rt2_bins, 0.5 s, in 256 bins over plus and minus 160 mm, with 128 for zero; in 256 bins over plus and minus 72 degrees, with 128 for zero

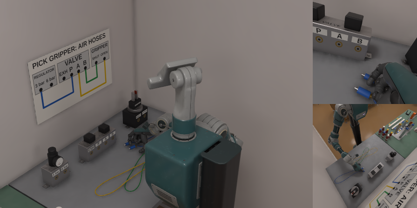R 559 -305 9, 11 37 -92, 99 -12 7, 39, tips 16 10 115, 15 84 116, 6 44 74, -10 40 66, -21 39 60. Base. Camera -622 904 1224, 57 -66 -50, -75 -66 0

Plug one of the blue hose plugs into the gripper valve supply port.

0 127 128 126 128 128 128 160 128 130 126 128 125 126 128 128 128 128 128 128 128 128 128 128 128 128
